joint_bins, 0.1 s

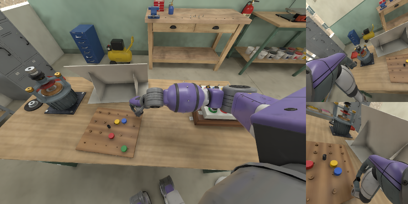R joints 67 44 -72 115 29 -58 58, 457 -62 69, -5 16 -99, 95 31 0, 3, tips 18 33 107, 19 57 109, 7 44 64, -10 42 58. L joints 81 116 -31 128 106 -69 23, 339 383 429, 0 0 -100, -100 0 0, 96, tips 15 12 123, 21 -106 124, 4 -106 125, -12 -107 122. Torso joints 450. Base. Head -24 53. Camera 146 -30 567, 55 -25 -80, -41 -91 0

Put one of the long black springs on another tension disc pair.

126 140 132 130 132 133 127 0 128 128 128 128 128 128 128 128 128 128 128 128 128 128 128 128 128 128 128 255 128 128 128 128 128 128 128 128 128 128 128 128 128 128 128 128 128 128
